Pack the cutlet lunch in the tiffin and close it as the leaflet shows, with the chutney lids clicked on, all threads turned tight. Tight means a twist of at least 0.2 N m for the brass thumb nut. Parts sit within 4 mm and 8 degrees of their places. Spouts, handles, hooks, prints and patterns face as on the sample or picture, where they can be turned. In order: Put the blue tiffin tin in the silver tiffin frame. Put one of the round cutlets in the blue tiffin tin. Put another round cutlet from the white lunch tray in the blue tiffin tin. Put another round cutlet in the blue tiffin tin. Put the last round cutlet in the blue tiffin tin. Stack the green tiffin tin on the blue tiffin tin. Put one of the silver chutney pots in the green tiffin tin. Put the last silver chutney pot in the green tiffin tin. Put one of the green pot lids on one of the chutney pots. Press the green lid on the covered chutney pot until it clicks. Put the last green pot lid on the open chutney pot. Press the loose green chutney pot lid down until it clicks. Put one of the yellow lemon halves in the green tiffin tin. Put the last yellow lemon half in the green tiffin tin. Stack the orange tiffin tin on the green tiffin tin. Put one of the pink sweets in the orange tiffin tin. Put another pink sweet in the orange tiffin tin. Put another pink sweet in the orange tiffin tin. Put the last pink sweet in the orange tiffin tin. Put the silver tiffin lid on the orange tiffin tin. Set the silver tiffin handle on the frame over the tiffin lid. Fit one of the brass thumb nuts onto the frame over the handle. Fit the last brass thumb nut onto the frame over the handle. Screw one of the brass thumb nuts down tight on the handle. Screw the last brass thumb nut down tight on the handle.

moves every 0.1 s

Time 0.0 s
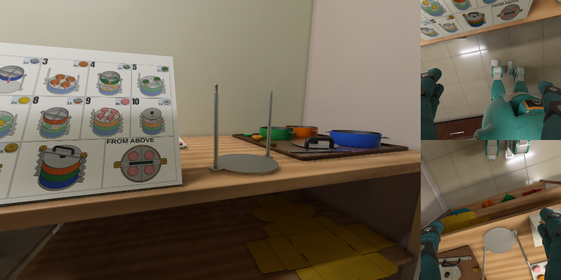C510 R529466288500600501400500499126t500425646i512574647m488574647e601425275 L456463283499600500600501500126t500575645i512426647m488426647e387427266 E499510

hold
R500497500e500502504 L500497500e500501503
R500491499e498504509 L500491499e501502509
R500484499501500500500e497501511 L500484499501500500500e502499512
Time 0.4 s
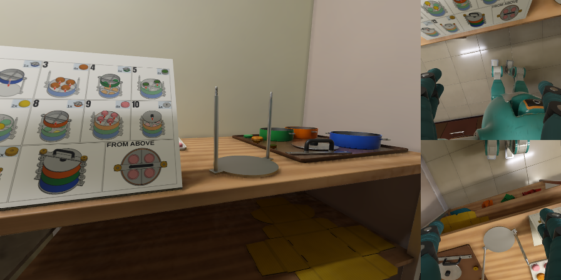C510 R529465288500600501400500499126t500425646i512574647m488574647e601428276 L456462283500600500600500500126t500575645i512426647m488426647e387429267 E499510

R500478499e496496510 L500478499e504494512
R500472499501500500500e494491508 L500472499e505489510
R500474499e495488505 L500475499e505486506
R500477499e496485501 L500477499501500500500e504484502
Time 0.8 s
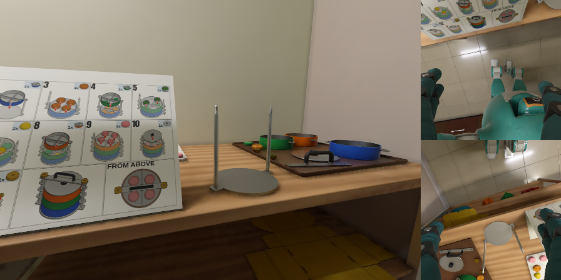C510 R529464286500600502400500499126t500425646i512574647m488574647e599434278 L456461281500600501600500500126t500575645i512426647m488426647e389435270 E499510

R500480499e498484499 L500480499e503484500
R500480499501500500500e498483498 L500480499e502483499
R500479499e498482496 L500478499e502481497
R500477499e497481494 L500477499e503480496
